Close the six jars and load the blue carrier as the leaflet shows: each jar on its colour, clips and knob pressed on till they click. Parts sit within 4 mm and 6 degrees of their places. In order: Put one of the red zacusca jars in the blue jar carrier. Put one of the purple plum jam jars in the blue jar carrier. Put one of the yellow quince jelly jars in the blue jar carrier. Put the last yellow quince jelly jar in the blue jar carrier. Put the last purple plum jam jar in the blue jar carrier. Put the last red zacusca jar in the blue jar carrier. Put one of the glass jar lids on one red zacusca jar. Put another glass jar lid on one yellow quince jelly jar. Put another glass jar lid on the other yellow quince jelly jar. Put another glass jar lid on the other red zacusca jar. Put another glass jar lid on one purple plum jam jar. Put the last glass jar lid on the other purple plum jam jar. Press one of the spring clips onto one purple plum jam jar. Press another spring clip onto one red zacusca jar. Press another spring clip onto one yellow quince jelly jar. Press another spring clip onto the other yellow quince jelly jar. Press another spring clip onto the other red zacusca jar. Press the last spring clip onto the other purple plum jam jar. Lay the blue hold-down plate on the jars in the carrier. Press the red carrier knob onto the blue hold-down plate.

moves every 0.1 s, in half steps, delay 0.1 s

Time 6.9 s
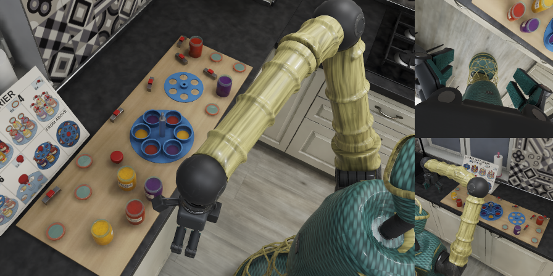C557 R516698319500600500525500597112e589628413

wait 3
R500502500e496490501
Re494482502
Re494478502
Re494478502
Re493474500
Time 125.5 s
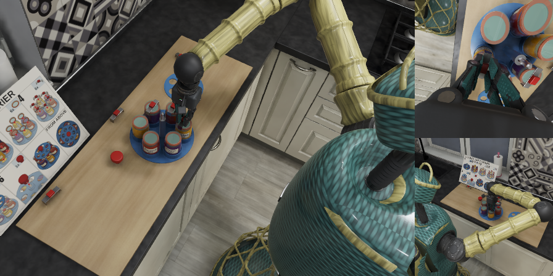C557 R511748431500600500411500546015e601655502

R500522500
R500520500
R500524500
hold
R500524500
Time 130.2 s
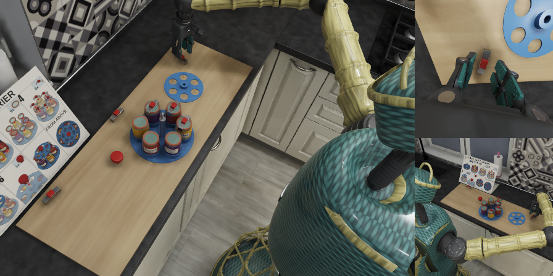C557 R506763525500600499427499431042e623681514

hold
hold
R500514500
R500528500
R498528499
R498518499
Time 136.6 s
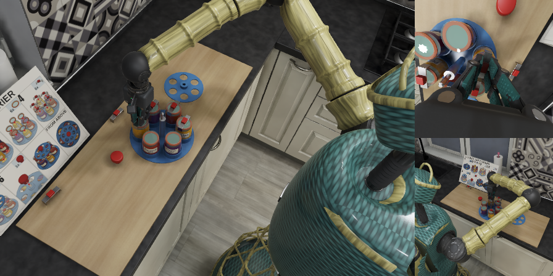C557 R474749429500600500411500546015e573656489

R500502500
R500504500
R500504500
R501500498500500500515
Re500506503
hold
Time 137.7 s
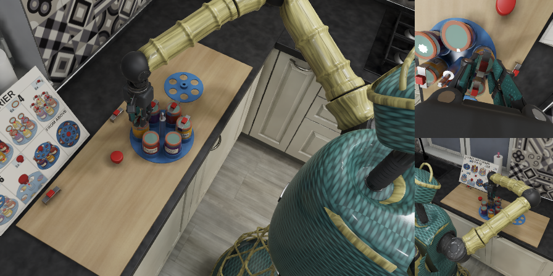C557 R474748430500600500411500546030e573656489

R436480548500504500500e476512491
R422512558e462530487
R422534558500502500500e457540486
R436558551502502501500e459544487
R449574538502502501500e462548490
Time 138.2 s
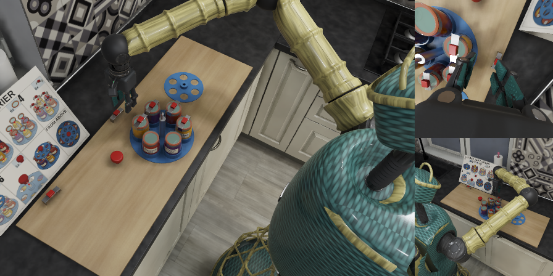C557 R458746442501600499412501548042e566661486

R468576523502502501500e471546495
R484564510e481536498
R497536503
hold
R501500498
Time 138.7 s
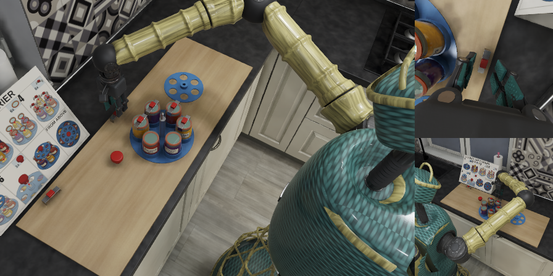C557 R450762448501600499413501549042e559671484

hold
hold
hold
R500514500500502500488
R500530500
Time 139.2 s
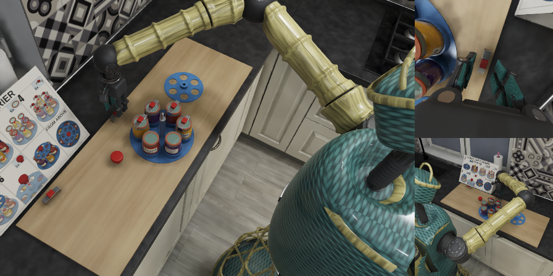C557 R450762448500600500413500549042e559671484

R500532500500502500500
R500522500
hold
hold
R498498499500500500470
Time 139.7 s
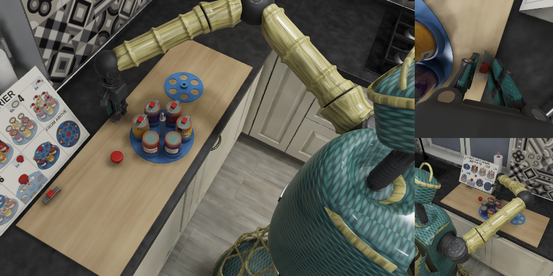C557 R450768448500600500414500550030e558673484

hold
hold
hold
hold
R500500500
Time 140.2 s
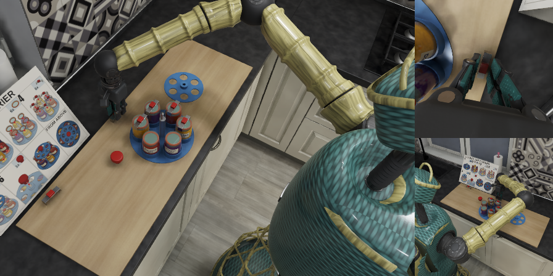C557 R450768448500600500414500550026e558673484

R500496500
R503472497e507490503
R506444492e513474503
R515422484e520456501
R527412473500498500500e526452503
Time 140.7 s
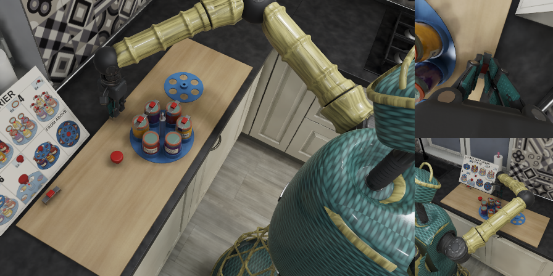C557 R450764448500600499414500550015e560670485

R537412460e530448504
R547422451501498498500e532448502
R558438441500498497500e532452502
R564452433e532458502
R568466429498498499500e529464503
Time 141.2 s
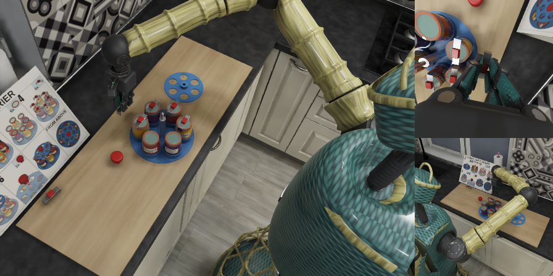C557 R462741436499600500413499549015e568656486

R572480427498496499500e524470502
R573498425e517478501
R568514429500498497500e510486500
R550530448500498497500
R531538468498498499500
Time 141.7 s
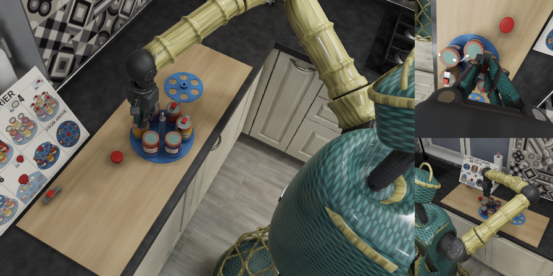C557 R479737419499600500412499547015e574649486

R514528486
R504510495
hold
hold
R498514499
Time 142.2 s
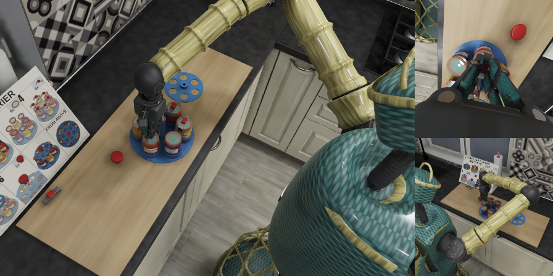C557 R484743413500600500411500546015e573649486

R498528499500502500500e492516501
R500530500e490520502
R501526498500502500500
R501520498
R501520498
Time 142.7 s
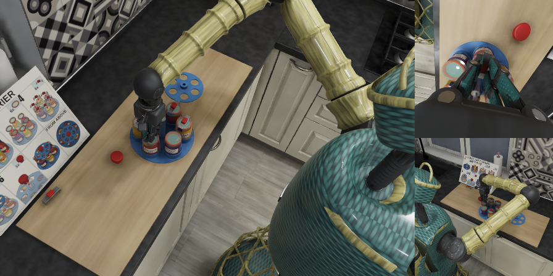C557 R484748413500600500412500547015e572652486

R500520500
R500524500
R500526500
hold
R501516498
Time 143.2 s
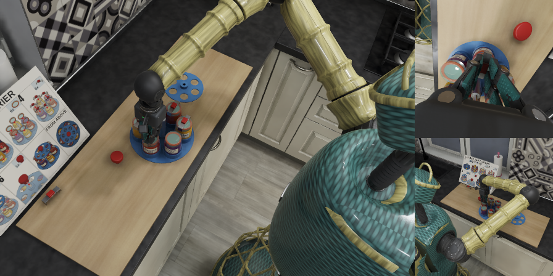C557 R484750413499600500412499547015e571653486

R501506498
R501498498
R501492498e502502501
R501490498
hold
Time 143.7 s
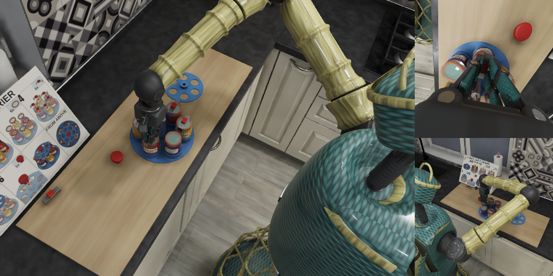C557 R484749413499600500412500547015e572652486

hold
hold
R500502500
R500504500
R500504500
R500500497501500498515
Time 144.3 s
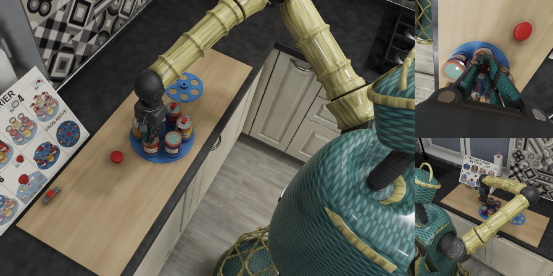C557 R484750413500600500412500547015e572653486

hold
R500500500500500500500
hold
R500496500
R494476495
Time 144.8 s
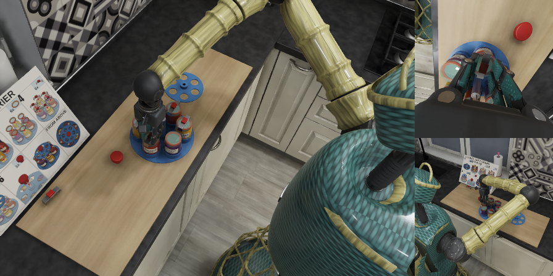C557 R484750413500600500412500547030e571653486

R484456487500500500512e496484489
R457458471500502500500e468488472
R429474454500504500500e439496451
R411494441501504498500e421506439
R407506440500504500500e417514434
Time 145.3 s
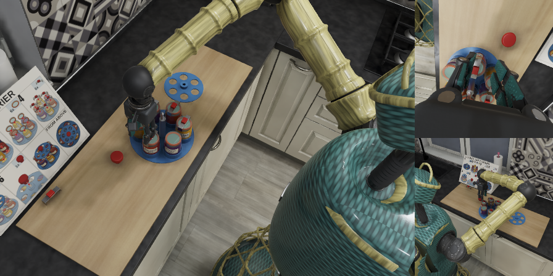C557 R476741408500600500413500549042e565650480

R407512440e420520433
R411518441500502503500e423526430
R410522440e424532429
R409526440500502503500e428534427
R410528443500502503500e430536424
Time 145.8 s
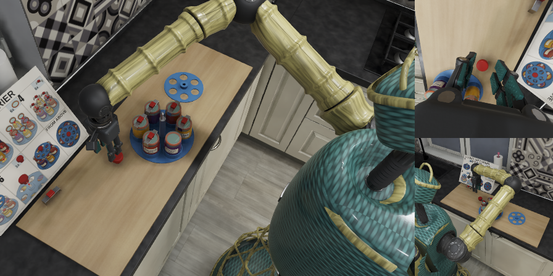C557 R451745392501600500414501551042e543656461

R411530444500502503500e433542421
R411532444500504503500e437546419
R413534443e441548414
R411536444500502503500e443552408
R417538446500502503500e449556407
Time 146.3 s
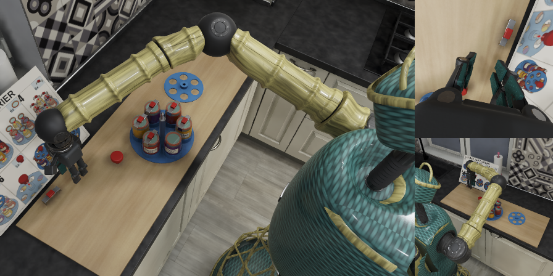C557 R427753376501600500415501553042e525668439

R433540456500504503500e462554423
R451534468
R474520487
hold
R500498503
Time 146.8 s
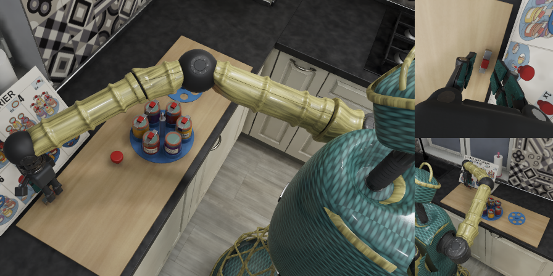C557 R411762366501600500416501555042e516681420

hold
hold
hold
R500500503
hold
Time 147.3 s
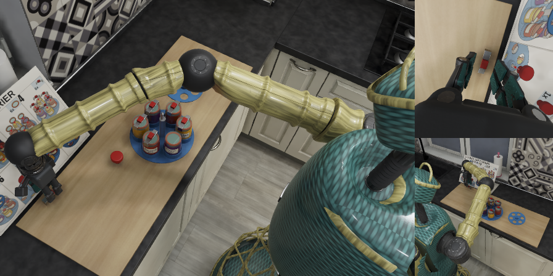C557 R411762366500600500416500555042e516680420

hold
hold
R498518499
R497534500
R497534500
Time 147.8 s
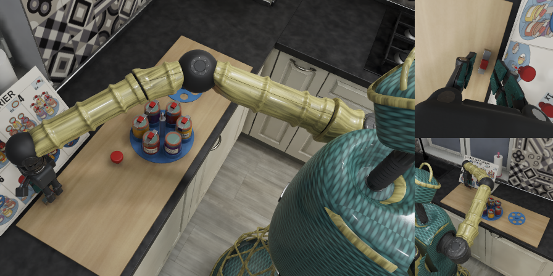C557 R411764367500600500416500555042e516681420

R500522500
R503512500
hold
hold
R500498500500500500460
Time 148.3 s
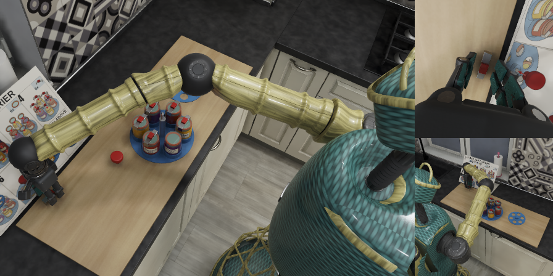C557 R411769367500600500416500555042e515684420

R500498500500500500460
R501498498500500500460
R501500498
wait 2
R502498501
R512480507
